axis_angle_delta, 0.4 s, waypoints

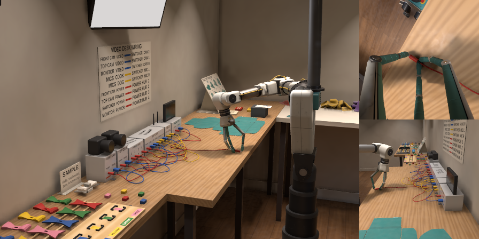R 402 -341 14, -27 -2 -96, 96 9 -27, 24, tips 0 -41 199, 6 3 199, -6 4 200. Base. Camera -151 1937 717, 35 -91 -22, -93 -36 0

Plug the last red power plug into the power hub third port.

position: -0.5 0.2 0.3; rotation: -0.09 1.00 -0.01 24.0; gripper: 2.2; thumb: 0.0 0.0 0.0; index: 0.0 0.0 0.0; middle: 0.0 0.0 0.0
base: 0.0 0.0 0.0
